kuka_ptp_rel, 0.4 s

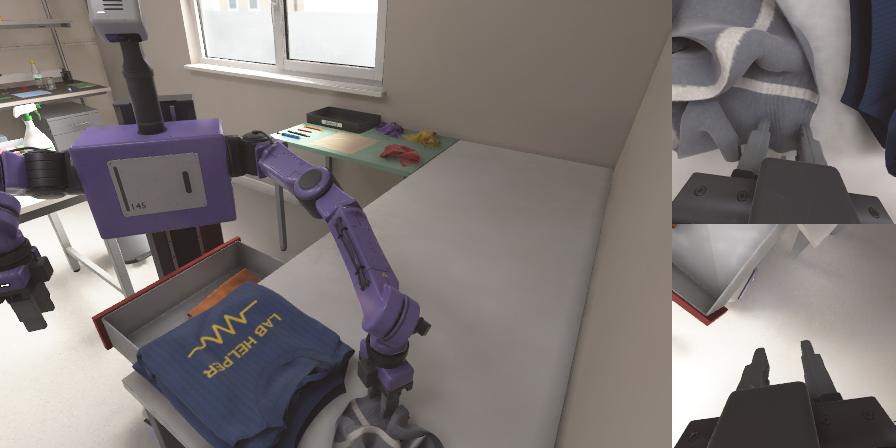R joints 126 62 62 127 -43 -101 -1, 399 -213 918, 0 1 -100, 100 3 0, 39. L joints 92 25 57 30 -33 -91 -53, 673 365 794, 0 0 -100, -99 -17 0, 32. Torso joints 654. Base. Camera 1056 154 1416, -82 26 -50, 30 95 0

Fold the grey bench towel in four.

L: PTP_REL {A1 0.14, A2 0.10, A3 -0.08, A4 0.41, A5 -0.11, A6 0.22, A7 0.12}
L: GRIP(26.4)
